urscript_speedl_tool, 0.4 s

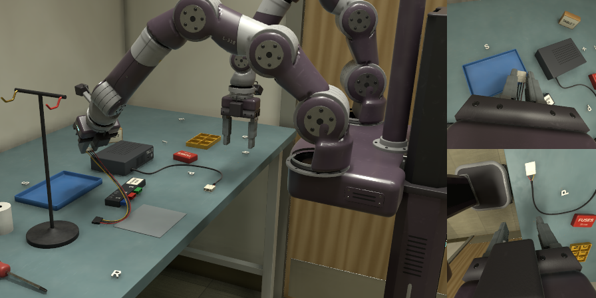R 54 459 1367, -1 100 -5, -93 1 37, 60. L -330 444 1261, -39 71 59, 82 -2 57, 20. Base. Camera 569, 1 33 94, 100 -3 0

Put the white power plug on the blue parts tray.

speedl(in_tool([0.000, 0.000, 0.000, 0.00, 0.00, 0.00]), a=5) # right
rq_move(91) # right
speedl(in_tool([-0.013, -0.130, 0.178, 0.48, 0.00, -0.48]), a=5) # left
rq_move(228) # left
set_base([0.000, 0.000, 0.000])
